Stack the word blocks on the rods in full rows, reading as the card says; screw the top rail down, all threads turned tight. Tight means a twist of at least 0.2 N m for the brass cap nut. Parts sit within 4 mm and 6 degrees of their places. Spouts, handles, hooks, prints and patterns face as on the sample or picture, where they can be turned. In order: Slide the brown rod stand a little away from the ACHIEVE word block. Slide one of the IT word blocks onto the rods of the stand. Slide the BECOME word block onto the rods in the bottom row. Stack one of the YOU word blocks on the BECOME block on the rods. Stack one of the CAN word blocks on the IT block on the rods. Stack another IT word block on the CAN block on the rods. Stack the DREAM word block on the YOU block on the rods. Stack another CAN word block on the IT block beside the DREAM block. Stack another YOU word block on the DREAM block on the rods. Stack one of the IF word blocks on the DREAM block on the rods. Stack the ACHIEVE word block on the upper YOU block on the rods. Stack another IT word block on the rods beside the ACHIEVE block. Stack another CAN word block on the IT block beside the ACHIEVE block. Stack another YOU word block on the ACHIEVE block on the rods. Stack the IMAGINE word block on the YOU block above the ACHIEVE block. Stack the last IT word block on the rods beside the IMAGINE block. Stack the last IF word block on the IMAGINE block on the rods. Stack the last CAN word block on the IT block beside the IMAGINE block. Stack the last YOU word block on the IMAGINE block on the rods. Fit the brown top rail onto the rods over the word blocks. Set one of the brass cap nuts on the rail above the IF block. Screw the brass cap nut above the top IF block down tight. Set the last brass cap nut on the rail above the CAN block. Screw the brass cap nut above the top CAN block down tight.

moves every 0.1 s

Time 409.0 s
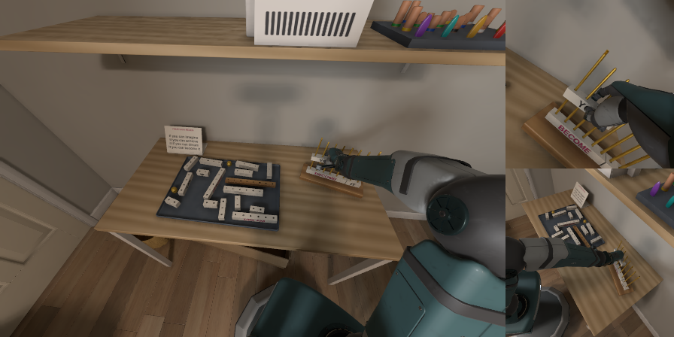C549 R583641375500596527530474592000t520560614i521594625m505529582e562543266 E535549

R499529500
R499527501500499500500
R498523501
R499520500
R499517500
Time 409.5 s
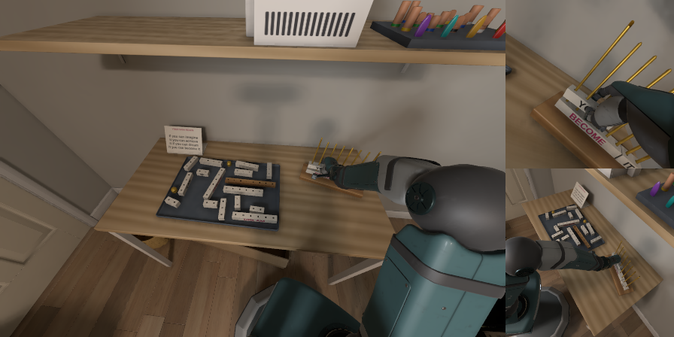C549 R582653375500596527530474592000t520561613i521594625m505529582e563547273 E535549

R499513500
R499509500
R500506500
R500503500
Rm501500497
